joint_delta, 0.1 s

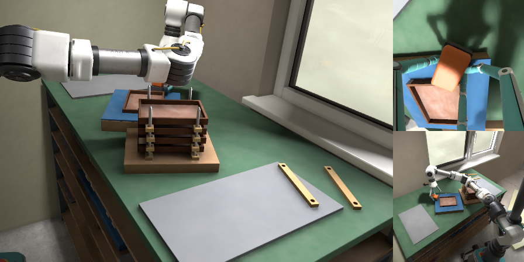R joints 66 80 -34 75 -96 114 -57, 483 -574 858, -10 12 -99, -65 -76 -2, 34, tips 0 -44 198, 7 12 194, -2 13 193. Torso joints 193. Base. Camera -739 -483 1290, 88 -17 -44, -15 -99 8

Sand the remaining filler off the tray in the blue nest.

R535474477501486505508485t500537491i487485493m505474492 B500500500
